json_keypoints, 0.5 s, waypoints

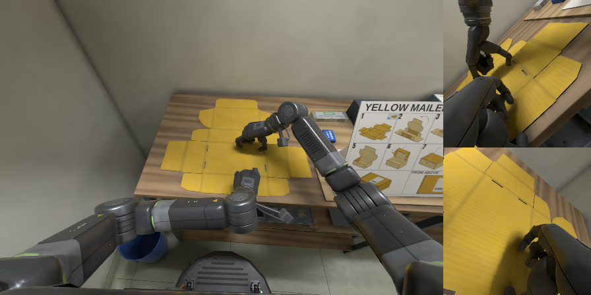R 526 -98 829, 3 0 -100, 21 98 0, 40, tips 13 9 115, 16 85 117, 6 44 75, -10 40 66, -21 39 60. L 353 -86 823, 20 -5 -98, -95 23 -21, 31, tips 16 -15 107, 16 -78 107, 6 -44 74, -10 -40 66, -22 -39 60. Base. Head 2 50. Camera 75 2 1401, 62 2 -79, 3 -100 0
{"right": {"points": [522.4, -97.7, 949.0, 519.4, -127.3, 828.9, 531.8, -68.2, 829.2], "thumb": [12.8, 8.8, 115.4], "index": [15.6, 84.6, 116.6], "middle": [6.0, 43.8, 74.7], "ring": [-10.1, 40.0, 65.8], "little": [-21.1, 39.4, 59.6]}, "left": {"points": [328.7, -79.7, 940.8, 328.9, -79.8, 818.2, 377.0, -91.5, 828.7], "thumb": [15.7, -15.3, 107.3], "index": [16.1, -78.2, 107.4], "middle": [6.2, -43.7, 74.4], "ring": [-10.0, -40.3, 65.9], "little": [-21.7, -39.1, 59.6]}, "base": [0.0, 0.0, 0.000], "head": [0.030, 0.881]}

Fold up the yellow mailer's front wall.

{"right": {"points": [519.3, -98.9, 929.2, 513.8, -127.1, 809.2, 525.5, -70.4, 809.2], "thumb": [21.8, 11.4, 116.3], "index": [15.6, 84.8, 117.6], "middle": [6.0, 43.8, 74.8], "ring": [-10.1, 40.1, 65.4], "little": [-20.8, 39.3, 59.6]}, "left": {"points": [344.6, -80.1, 945.8, 350.0, -81.4, 824.3, 387.4, -90.5, 832.4], "thumb": [16.0, -16.2, 106.8], "index": [16.0, -77.5, 107.3], "middle": [6.2, -43.4, 74.1], "ring": [-10.0, -39.9, 66.0], "little": [-21.0, -39.1, 59.6]}, "base": [0.0, -0.1, 0.000]}
